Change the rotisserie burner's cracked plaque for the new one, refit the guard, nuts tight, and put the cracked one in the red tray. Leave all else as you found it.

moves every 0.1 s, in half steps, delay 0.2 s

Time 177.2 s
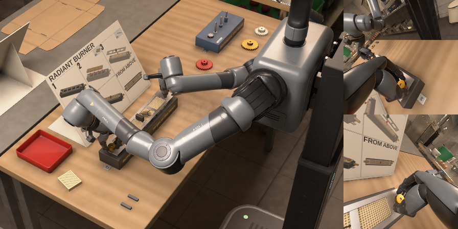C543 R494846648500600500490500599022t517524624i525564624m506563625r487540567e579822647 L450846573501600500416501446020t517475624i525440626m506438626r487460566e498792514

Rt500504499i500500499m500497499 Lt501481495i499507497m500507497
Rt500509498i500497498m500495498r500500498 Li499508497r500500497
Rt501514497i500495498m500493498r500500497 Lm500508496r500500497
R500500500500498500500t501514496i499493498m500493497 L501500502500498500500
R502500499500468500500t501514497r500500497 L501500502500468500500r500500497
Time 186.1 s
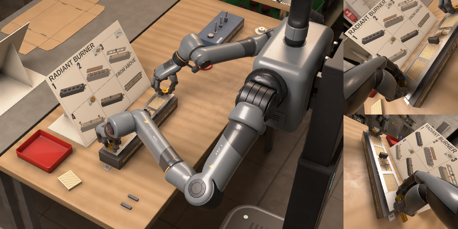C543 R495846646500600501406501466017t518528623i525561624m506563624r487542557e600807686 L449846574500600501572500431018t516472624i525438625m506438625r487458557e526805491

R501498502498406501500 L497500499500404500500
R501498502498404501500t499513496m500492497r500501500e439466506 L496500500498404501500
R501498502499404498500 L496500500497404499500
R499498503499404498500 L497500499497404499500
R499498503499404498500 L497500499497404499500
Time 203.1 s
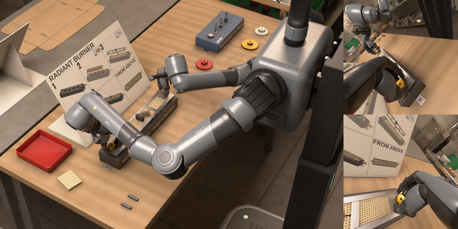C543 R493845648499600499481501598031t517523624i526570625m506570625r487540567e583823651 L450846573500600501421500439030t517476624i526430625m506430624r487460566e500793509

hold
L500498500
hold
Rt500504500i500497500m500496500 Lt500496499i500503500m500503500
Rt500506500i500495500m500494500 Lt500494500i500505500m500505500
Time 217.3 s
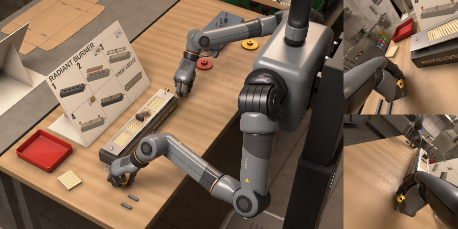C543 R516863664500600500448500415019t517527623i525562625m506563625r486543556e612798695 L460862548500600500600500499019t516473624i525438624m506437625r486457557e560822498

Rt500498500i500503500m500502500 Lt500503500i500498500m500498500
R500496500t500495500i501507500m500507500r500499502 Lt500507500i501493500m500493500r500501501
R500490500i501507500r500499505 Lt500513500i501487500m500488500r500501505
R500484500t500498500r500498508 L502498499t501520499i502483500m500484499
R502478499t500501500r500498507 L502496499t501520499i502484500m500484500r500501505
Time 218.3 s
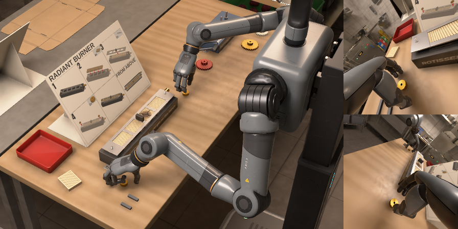C543 R515849663500600500448500415032t517522623i526571625m506571625r487540566e612793697 L460861548500600500600500499064t517494624i527414625m506414625r487459565e559822498

R459448448500500500500 L502472499500510500500
R447466436 L500472500500512500500
R440484424 L497474499500516500500
R434496418 L497474499500520500500e487480471
R434500416 L500474500500524500500
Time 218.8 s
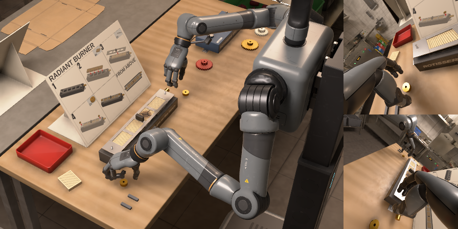C543 R505837651500600500448500415032t517522623i526571625m506571625r487541566e602793697 L461854548499600500600501490063t517493623i527414625m506414625r487460567e558820495

R434498416 L502474499500524500500
R434498418 L502474499502522499500
R436500417 L500474500502522499500
R441502423 L500474500500522500500
R446502432 L500474500500522500500
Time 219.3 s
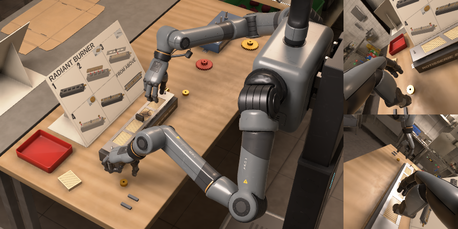C543 R485837626501600500448500415032t517522623i526571625m506571625r487541566e575797684 L460847548500600500594500467063t517493623i527414625m506414625r487460567e555814487

R455500444 L500476500500520500500
R464502455 L500478500500518500500
R473504468 L500480500500518500500
R482506480 L500482500500516500500
R491504489 L500488500
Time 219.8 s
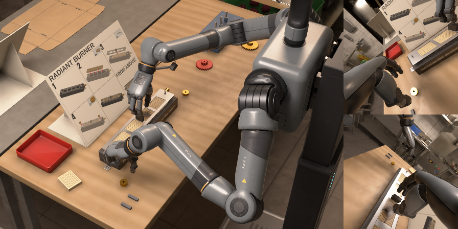C543 R474837612501600500448500415032t517522623i526571625m506571625r487541566e564796675 L460841548500600500588500452063t517493623i527414625m506414625r487460567e552809483

hold
hold
hold
R501510502t500505500i500495500m500495499
R501522502
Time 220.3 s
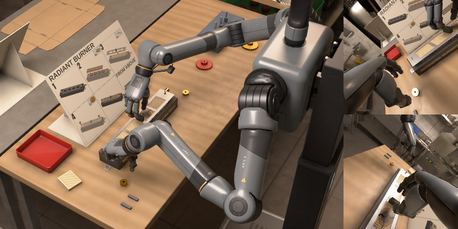C543 R472838610500600500448500415032t517522623i526571625m506571625r487541566e562796672 L460839548500600500585500447063t517493623i527414625m506414625r487460567e551807481

R502528499
R500528500t500503500
R500522500t499500500
R500516500t500503500i500498500m500498500
Rt501508498i500495499m500495499r500500498
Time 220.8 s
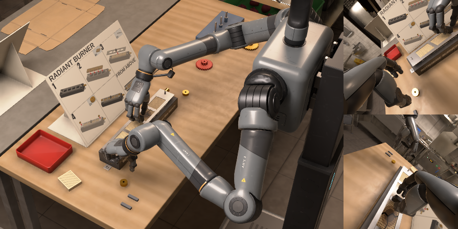C543 R472845610500600500448500415022t517527623i525566625m506567624r487541566e563798671 L460839548500600500585500447063t517493623i527414625m506414625r487460567e551808481

Rt500500501i500501500m500500501r500500501
R500500500t500498500i500502500r500500501
hold
Rt500502500i500498500m500497500
Rt500504500i500496500m500494499
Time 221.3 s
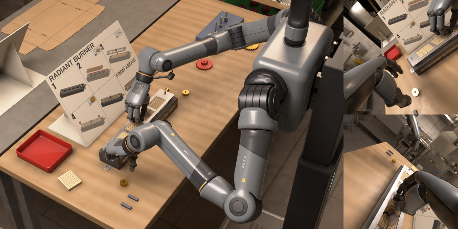C543 R472846610500600500448500415021t517528623i525566624m506566625r487541567e563798670 L460839548500600500585500447063t517493623i527414625m506414625r487460567e551808481

Ri500496500
Rt500504500i500495500m500495500
Rt500504500i500495500m500496500
Rt500499500i500495500m500496500
Ri500495500m500500499
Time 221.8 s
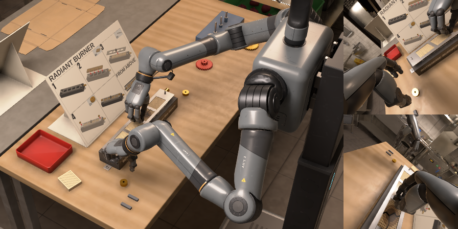C543 R472846610500600500448500415011t517532624i525561625m506559625r487541567e563798670 L460839548500600500585500447063t517493623i527414625m506414625r487460567e551808481

Rt500507498i500497499m500497499
Rt502520494i499493497m500492497r500500497 L501500502500502500500
Rt503530488i499487494m500486494
Rt504531486i499485493m500485492r500500497
Rt504531486i499484493m500484492r500500497
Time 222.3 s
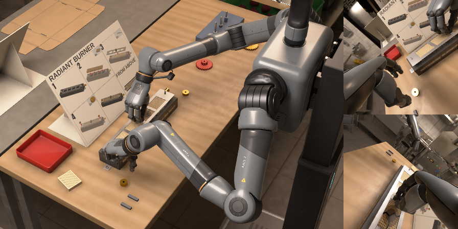C543 R472846610500600500448500415007t517534623i524558624m506558625r487541565e563798670 L460839548500600500584500446063t517493623i527414625m506414625r487460567e551807481

Rr500500497
Rr500500497
Rm500485492r500500497
hold
R500498500r500501497
R500496500
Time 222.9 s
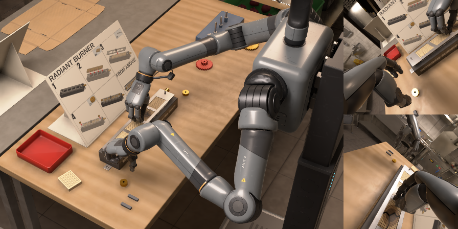C543 R472846610500600500448500415006t516535623i524557624m506557624r487541560e563798670 L460839548500600500584500446063t517493623i527414625m506414625r487460567e551807481

R500492500
R502488499r500501499
R502482499 L502498499
R502478499
R500476500
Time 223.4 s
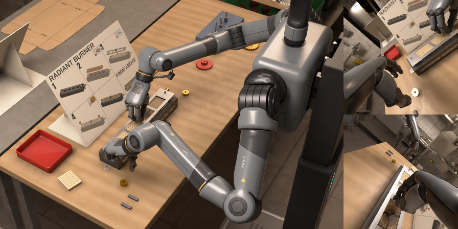C543 R472845610500600500448500415006t516535623i524557624m506557624r487542557e563798671 L460839548500600500584500446063t517493623i527414625m506414625r487460567e551807481

R500480500
hold
hold
hold
R503486501
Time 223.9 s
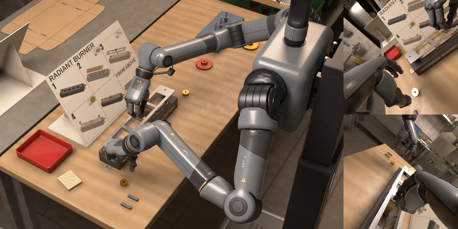C543 R472841610500600500448500415006t516535623i524557624m506557624r486542557e562797672 L460839548500600500584500446063t517493623i527414625m506414625r487460567e551807481

R503476503 L501500502
R508470512 L505500515
R516472526 L508500533
R530480548 L513498553
R542488569 L517498571
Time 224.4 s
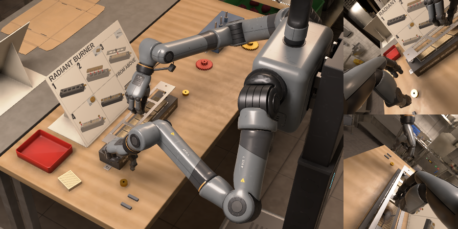C543 R474836613500600500448500415006t516535623i524557624m506557624r486542557e564796674 L461839552500600500584500446063t517493623i527414625m506414625r487460567e550808482

R550492583 L521498587
R555496589 L524498597
R556498591e569490552 L523500599
R556498591t506530486i499485494m500484491r500501499 L522500598
R556498591 L523500599
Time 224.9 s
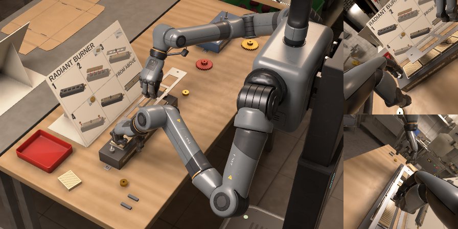C543 R486834632499600500448499415006t516535623i524557624m506557624r486542557e576796685 L466839572500600500584500446063t517493623i527414625m506414625r487460567e543813490

R555498589 L525500599
R555498589 L524498597
R552498586 L522498593
R549498579 L521500585
R542498569 L518502575
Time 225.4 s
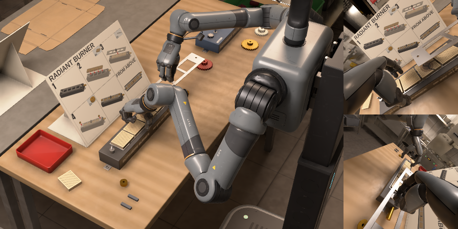C543 R502834659499600500448499415005t518535623i525558625m506557624r486543556e599792697 L472839601500600500585500447063t517493623i527414625m506414625r487460567e530821512

R536498556 L515504563
R529496544t503529487i499483493 L512504552
R519496533 L507508536
R514498522 L505512522
R507498510
